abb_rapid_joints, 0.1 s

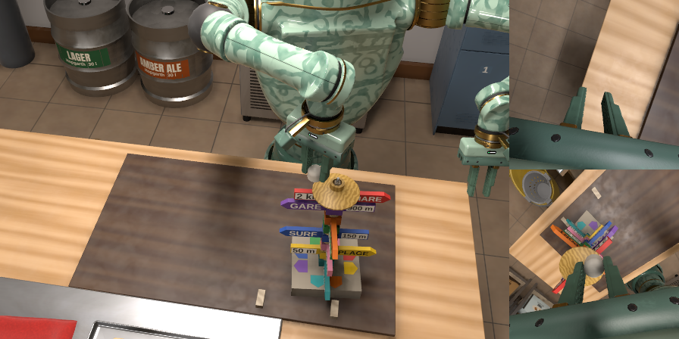R joints 130 15 -108 60 -101 119 -137, 588 -125 1130, 0 0 -100, -66 -75 0, 27. L joints 108 65 -107 122 94 -80 76, 492 280 916, 34 -5 -94, -14 -99 0, 24. Torso joints 272. Base. Camera 1270 -294 1890, -67 6 -74, 9 100 -1
T_ROB_R: MoveAbsJ [129.7,14.9,-108.3,59.7,-100.9,118.5,-137.3], vmax, fine, tool0;
T_ROB_R: g_MoveTo 26.9;
T_ROB_L: MoveAbsJ [108.1,64.7,-106.9,122.3,93.5,-79.6,76.4], vmax, fine, tool0;
T_ROB_L: g_MoveTo 23.8;
Set_torso [271.9];
Set_base [0.0,0.0,0.0];

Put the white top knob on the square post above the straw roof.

T_ROB_R: MoveAbsJ [130.1,9.7,-107.7,55.3,-99.9,120.0,-139.3], vmax, fine, tool0;
T_ROB_R: g_MoveTo 21.8;
T_ROB_L: MoveAbsJ [108.1,64.6,-106.9,122.3,93.5,-79.7,76.5], vmax, fine, tool0;
Set_base [-0.1,0.0,0.0];
